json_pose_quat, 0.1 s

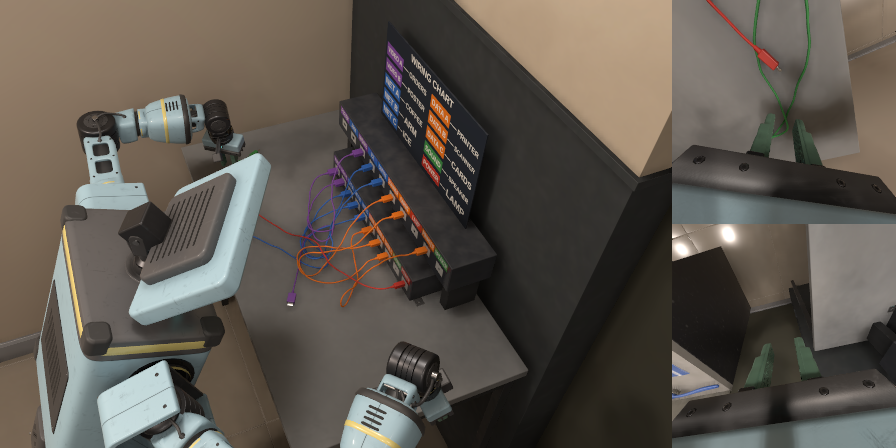R 534 -384 234, 35 0 -94, 1 100 1, 30. L 390 613 80, 11 15 -98, -79 61 1, 26. Base. Camera 120 -849 1388, 26 62 -74, 92 -38 1
{"right": {"position": [0.534, -0.384, 0.234], "rotation": [0.176, 0.008, 0.984, 0.003], "gripper": 0.030}, "left": {"position": [0.390, 0.613, 0.080], "rotation": [0.085, -0.437, 0.894, 0.045], "gripper": 0.026}, "base": [0.000, 0.000, 0.000]}

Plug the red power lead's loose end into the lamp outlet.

{"left": {"position": [0.393, 0.599, 0.082], "rotation": [0.094, -0.570, 0.813, 0.064]}}
